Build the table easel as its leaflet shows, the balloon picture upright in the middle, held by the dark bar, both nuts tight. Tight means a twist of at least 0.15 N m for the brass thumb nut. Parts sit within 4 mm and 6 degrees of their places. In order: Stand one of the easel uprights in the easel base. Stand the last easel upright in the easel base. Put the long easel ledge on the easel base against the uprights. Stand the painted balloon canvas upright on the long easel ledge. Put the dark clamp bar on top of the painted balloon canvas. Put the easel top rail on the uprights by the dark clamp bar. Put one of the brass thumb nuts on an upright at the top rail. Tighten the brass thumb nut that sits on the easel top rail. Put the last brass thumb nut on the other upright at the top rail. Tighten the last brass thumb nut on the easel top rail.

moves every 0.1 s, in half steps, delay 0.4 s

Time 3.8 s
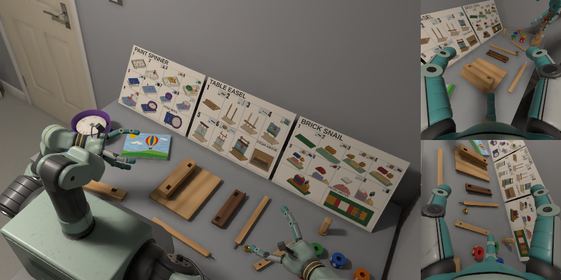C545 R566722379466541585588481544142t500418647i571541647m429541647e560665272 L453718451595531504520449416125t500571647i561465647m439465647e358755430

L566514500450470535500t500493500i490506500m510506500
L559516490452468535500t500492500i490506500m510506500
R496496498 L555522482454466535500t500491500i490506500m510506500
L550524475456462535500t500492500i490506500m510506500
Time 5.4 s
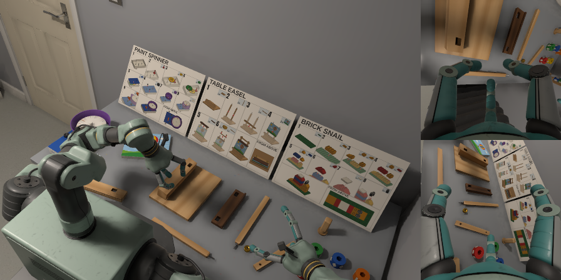C545 R566722379466541585588481544142t500418647i571541647m429541647e560665272 L488737437540592501586462533047t500534647i526485646m474485646e411718465

L512558401488444535500e602476465
L510566403492446533500e596484462
L506576413494452530500e583500458
L502578438497466522500e556518464
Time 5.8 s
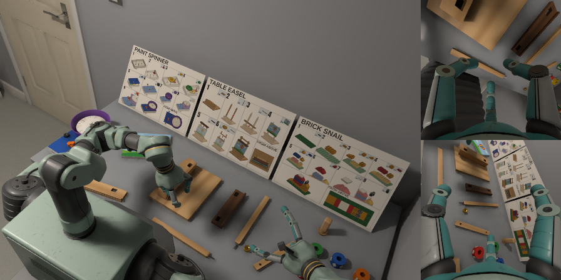C545 R566722379466541585588481544142t500418647i571541647m429541647e560664272 L492747424520598501577484562052t500534647i529483646m471483646e427712463

L500570466499480512500e527524478
L497548486
L498526498
hold
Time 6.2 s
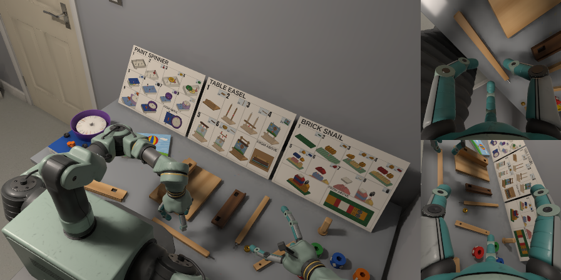C545 R566722379466541585588481544142t500418647i571541647m429541647e560665272 L493759409502600500558499581052t500534647i529483646m471483646e441711456

L498500500
hold
hold
hold
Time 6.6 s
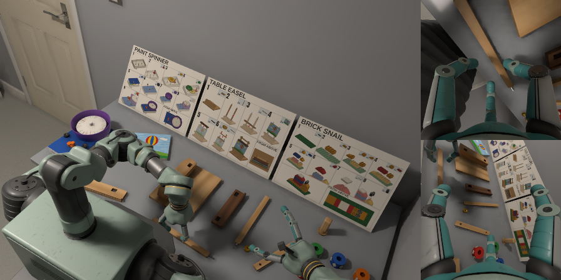C545 R566722379466541585588481544142t500418647i571541647m429541647e560664272 L493766408500600500555500583052t500534647i529483646m471483646e442713455

hold
L496496498
L494494498
hold
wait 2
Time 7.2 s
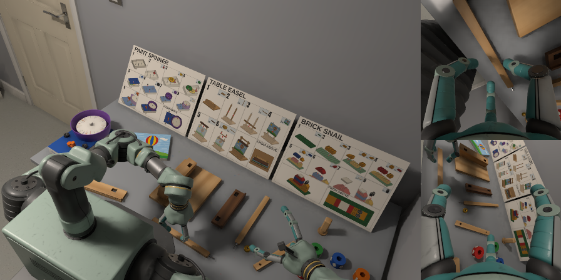C545 R566722379466541585588481544142t500418647i571541647m429541647e560664272 L493766408500600500555500583052t500534647i529483646m471483646e442714455

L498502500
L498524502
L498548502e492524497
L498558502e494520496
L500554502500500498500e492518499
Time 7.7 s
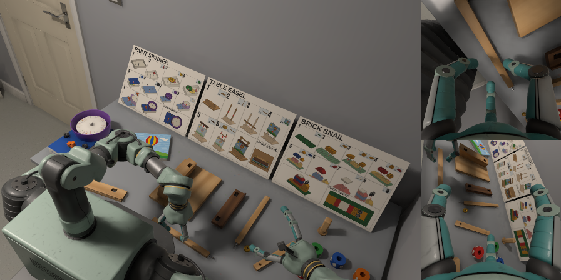C545 R566722379466541585588481544142t500418647i571541647m429541647e560664272 L493765408500600500555500583052t500534647i529483646m471483646e442713455

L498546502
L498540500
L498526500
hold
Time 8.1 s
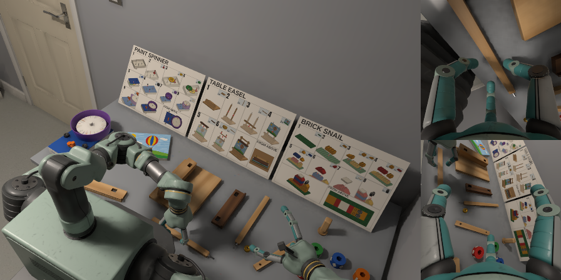C545 R566722379466541585588481544142t500418647i571541647m429541647e560664272 L493773408500600500555500583052t500534647i529483646m471483646e441716455

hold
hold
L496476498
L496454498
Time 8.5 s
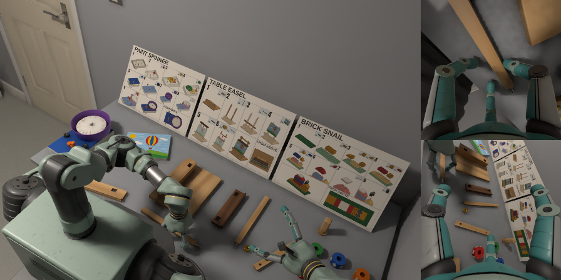C545 R566722379466541585588481544142t500418647i571541647m429541647e560664272 L493779408500600500555500583052t500534647i529483646m471483646e440719454

L498434500
L498434500
L498452498
hold
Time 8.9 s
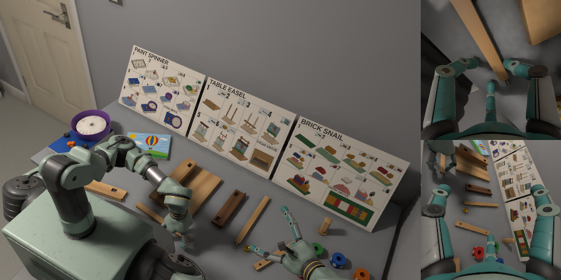C545 R566722379466541585588481544142t500418647i571541647m429541647e560664272 L493777408500600500555500583052t500534647i529483646m471483646e440718455

hold
L498496500
hold
hold
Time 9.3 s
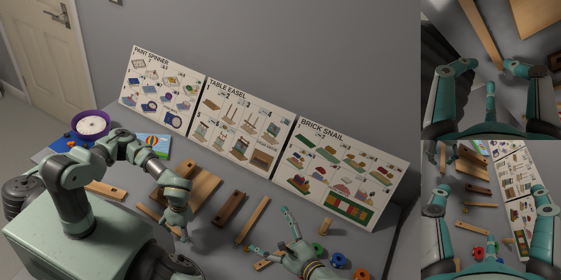C545 R566722379466541585588481544142t500418647i571541647m429541647e560664272 L493768408500600500555500583052t500534647i529483646m471483646e441712456

L479492519500502500500
L461488541500504500500
L444484558500506500500
R496496500 L442484558500506500500
L457488541
hold
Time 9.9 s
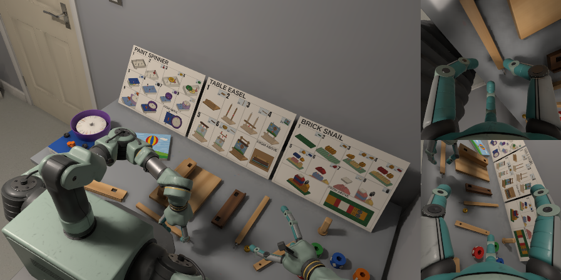C545 R566722379466541585588481544142t500418647i571541647m429541647e560664272 L492768410500600500556500583052t500534647i529483646m471483646e438711458

hold
hold
hold
hold
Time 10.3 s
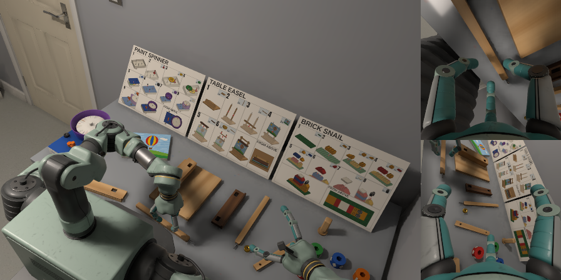C545 R566722379466541585588481544142t500418647i571541647m429541647e560664272 L483766418500600500558500581052t500534647i529483646m471483646e429709463

L496522498
L496546498
L496560498
L498554498
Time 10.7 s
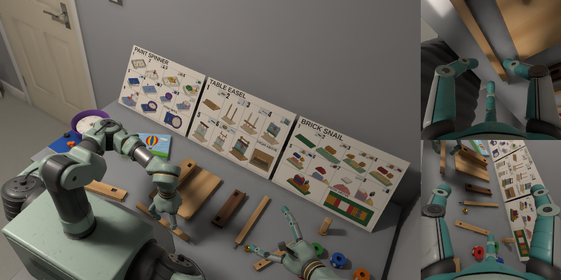C545 R566722379466541585588481544142t500418647i571541647m429541647e560664272 L483766419500600500558500581052t500534647i529483646m471483646e429709463

L498546500
L498540498
L496526498
hold
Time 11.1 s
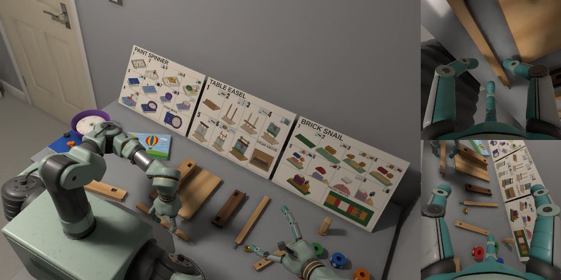C545 R566722379466541585588481544142t500418647i571541647m429541647e560664272 L483773418500600500558500581052t500534647i529483646m471483646e428714462

hold
L498498500
hold
hold
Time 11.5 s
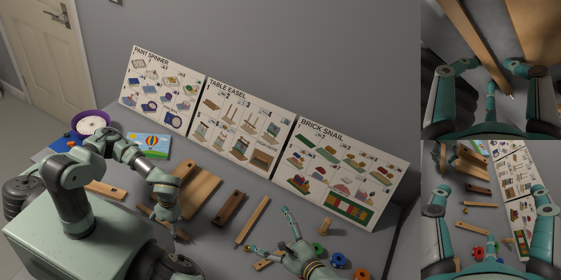C545 R566722379466541585588481544142t500418647i571541647m429541647e560664272 L483779418500600500558500581052t500534647i529483646m471483646e427717461

Lt500491500i493504500m507504500
Lt500488500i490506500m510506500
Lt500488500i490506500m510506500
Lt500489500i490506500m510506500
Lt500495500i496502500m504502500
Lt500500499i501500500m505503500
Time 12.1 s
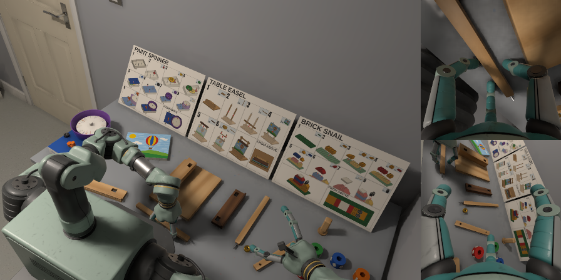C545 R566722379466541585588481544142t500418647i571541647m429541647e560664272 L483779418500600500558500581041t500527647i525486647m475486647e427717461

Lt500494497i495504497m505504497
Lt500487494i487509493m512509493
Lt500480491i479513488m518512488
Lt500480490i482513489m517513489
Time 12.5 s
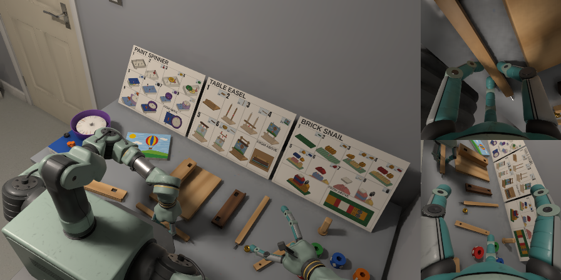C545 R566722379466541585588481544142t500418647i571541647m429541647e560664272 L483779418500600500558500581028t500522648i519488647m482488647e427717461

Lt500479490i490513493m511513492
Lt500481491i496513496m505513495
L498490498i497514496m503514496
L498454498t500480490i498514495
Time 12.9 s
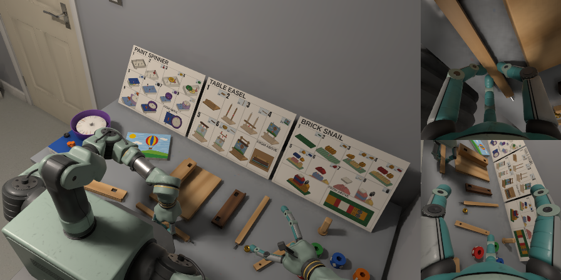C545 R566722379466541585588481544142t500418647i571541647m429541647e560664272 L483779418500600500558500581015t500521647i508490643m491490643e427717461

L498418498
L498420500i498515495m502515495
hold
Li499515496m500515496
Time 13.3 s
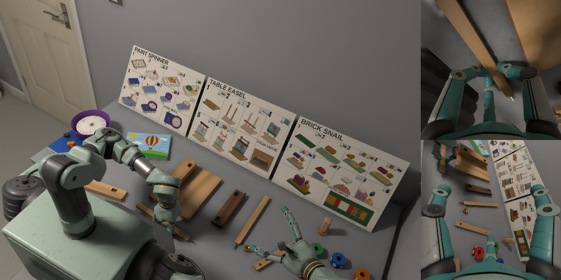C545 R566722379466541585588481544142t500418647i571541647m429541647e560664272 L483778418500600500558500581013t500521647i507491643m493491643e427717461

hold
L498496500t500478489i501515496m499516496
hold
R498494498 L498492498i502516496m498516496
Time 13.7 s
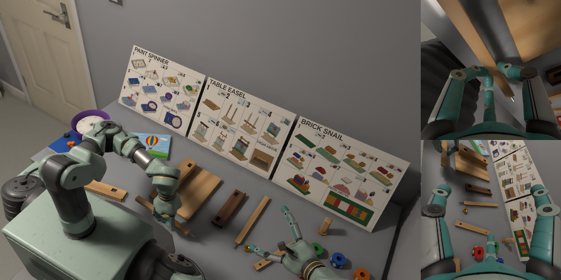C545 R566722379466541585588481544142t500418647i571541647m429541647e560664272 L483768418500600500558500581013t500521647i507491643m493491643e428710463

R498482498e504486502 L498482498e502490498
R498462498e504468502 L496464498e502472498
R496442500e502448502 L496444500e502452498
R496430500e500440502 L496432500e502438500
R496432500e500442502 L498432498e504438500
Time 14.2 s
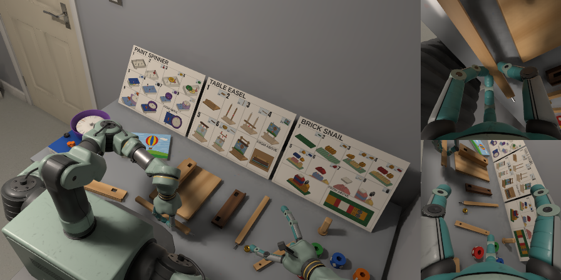C545 R566722379466541585588481544142t500418647i571541647m429541647e560664272 L483768418500600500558500581013t500522647i507492643m493492643e429710463

R496440498e502446502 L498440498e504444500
R498446498e504450502 L498446498e504448498
R498446498e504450504 L498446500t500477488m498515497e502448498
R498450500e506452504 L498452500e502450498
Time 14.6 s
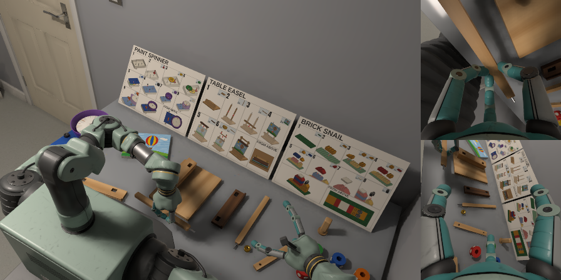C545 R566713379466541585588481544142t500418647i571541647m429541647e560655272 L483759418500600500558500581013t500522647i508492643m492492643e428701463

R496464500e508464505 L498466500e500464498
hold
R496494498
hold
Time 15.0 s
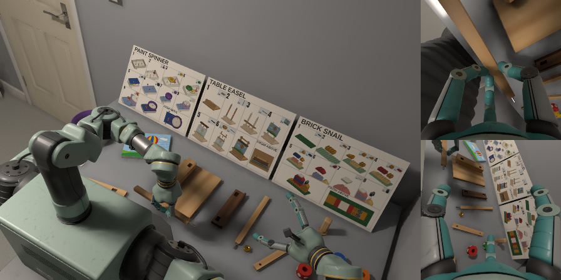C545 R566704379466541585588481544142t500418647i571541647m429541647e560646272 L483750418500600500558500581013t500522647i508492643m492492643e429692463

hold
hold
hold
L508484524498500494500
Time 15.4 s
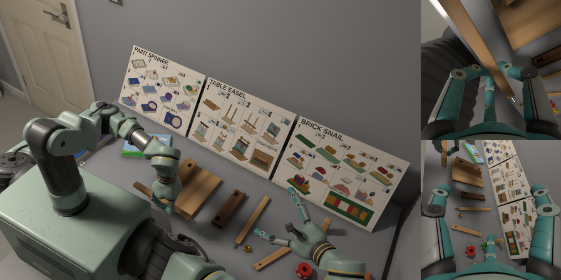C545 R566701379466541585588481544142t500418647i571541647m429541647e560643272 L483747418500600500558500581013t500522647i508492643m492492643e428690462

L520470553493500486500
L536456588486498477500t500476488i502515497m497515497
L543448607482498471500
L548444619480498465500
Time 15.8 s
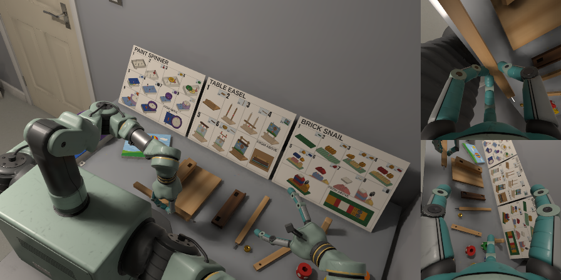C545 R566701379466541585588481544142t500418647i571541647m429541647e560643272 L483747419500600500558500581014t500522647i508492643m492492643e428690463

L548440621478498463500
L548440621475498460500
L546440621473496456500
L544440621471496450500
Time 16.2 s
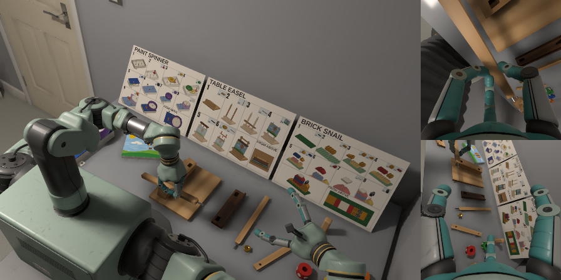C545 R566701379466541585588481544142t500418647i571541647m429541647e560643272 L491739435515598491557499582014t500522647i508492643m492492643e417688466

L540442618468496446500
L535444612466496442500
L531450602464496442500
L524458587464496442500
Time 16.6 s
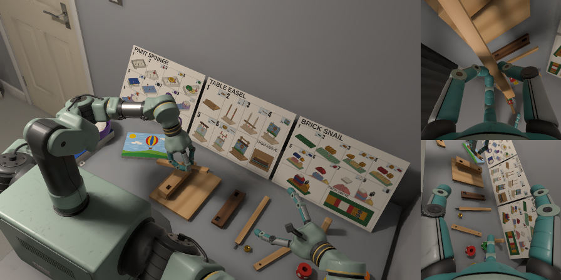C545 R566701379466541585588481544142t500418647i571541647m429541647e560643272 L500730455538589476556498583014t500522647i508492643m492492643e408690467

L516466567464496442500
L503476542464498442500
L491488521464498444500e498576466
L480508507469498452500
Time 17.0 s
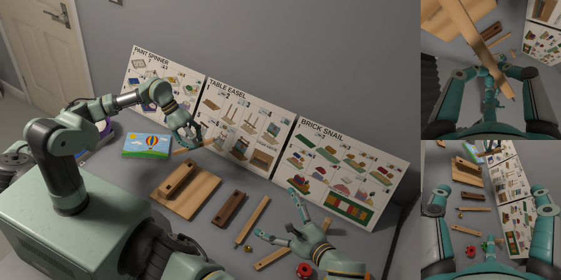C545 R566701379466541585588481544142t500418647i571541647m429541647e560643272 L507720472564566461554498584014t500522647i508492643m492492643e406696466

L478528499475498460500
L480538499484498475500t500479490i489510491m511510491
L486538501
L492522501
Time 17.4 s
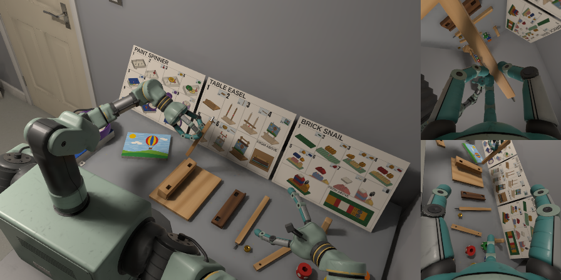C545 R566701379466541585588481544142t500418647i571541647m429541647e560643272 L507717478581534452552498585014t500522647i508492643m492492643e406707461

hold
Li492511493m508511493
L496498498
hold
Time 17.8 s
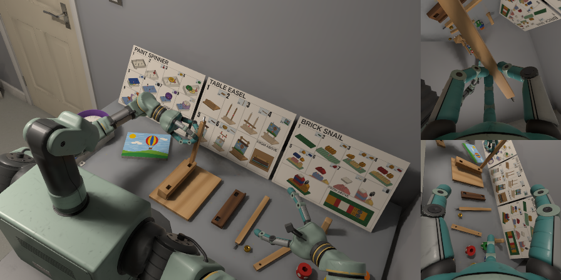C545 R566701379466541585588481544142t500418647i571541647m429541647e560643272 L505723478584521450551499586013t500521647i506491642m494491642e405714458

hold
L496500498
L498504498
L498508498500498502500i492512493m508512493
L498510498502498504500
L496510500502496504500
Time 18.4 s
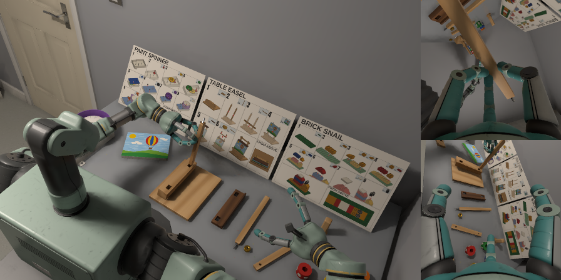C545 R566701379466541585588481544142t500418647i571541647m429541647e560643272 L505724478584521450551499586013t500521647i506491642m494491642e405714458

L494512500
L494512500
L494512500
L496512500i493513493m507513493
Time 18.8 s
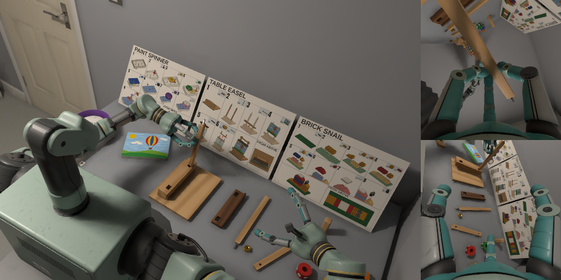C545 R566701379466541585588481544142t500418647i571541647m429541647e560643272 L505726478584523451550499586013t500521647i506491643m494491642e404715457

L496512498500500502500
L496512500
L494510500
L494510500
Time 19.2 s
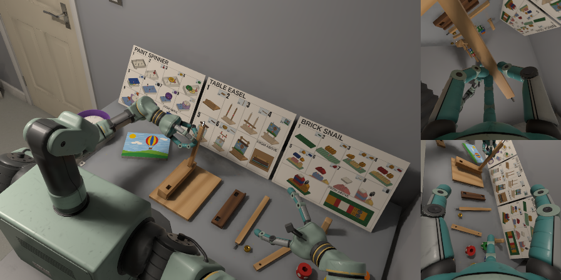C545 R566701379466541585588481544142t500418647i571541647m429541647e560643272 L504728478585523452549499587013t500521647i506491642m494491642e404716457

L494510498
L494512498
L494512500
L494512500
